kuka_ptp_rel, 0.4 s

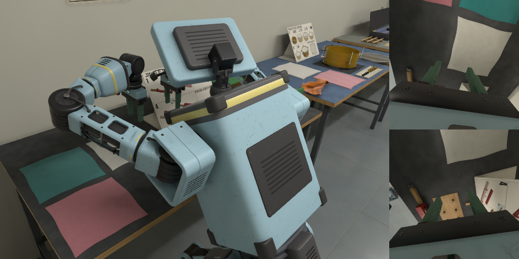R joints 139 25 -87 101 107 -97 -11, 467 -71 201, 0 1 -100, 100 -2 0, 60. L joints 140 32 -87 105 108 -98 -16, 469 116 204, 1 0 -100, 100 -1 1, 60. Torso joints 337. Base. Camera -425 655 749, 62 -60 -51, -68 -73 3

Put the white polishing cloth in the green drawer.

R: PTP_REL {A1 0.01, A2 0.03, A3 0.01, A4 0.06, A5 0.01, A6 0.00, A7 0.03}
SET_base({forward 3.5, left 37.4, turn_left -0.09})
